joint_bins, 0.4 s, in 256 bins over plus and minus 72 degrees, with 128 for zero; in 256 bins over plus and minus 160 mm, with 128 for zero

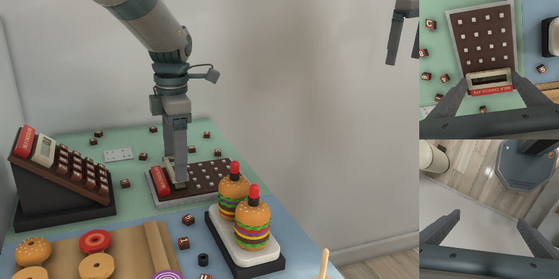R joints 97 -23 144 144 -48 -57 -131, 317 -307 201, 0 0 -100, 0 100 0, 128. L joints 43 71 -89 112 -124 57 -57, 380 446 58, 0 0 -100, -95 31 0, 97. Torso joints 946. Base. Camera -257 807 460, 74 -52 -43, -58 -81 0

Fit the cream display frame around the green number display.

128 128 128 128 128 128 128 255 126 127 128 130 121 129 134 172 128 128 128 128
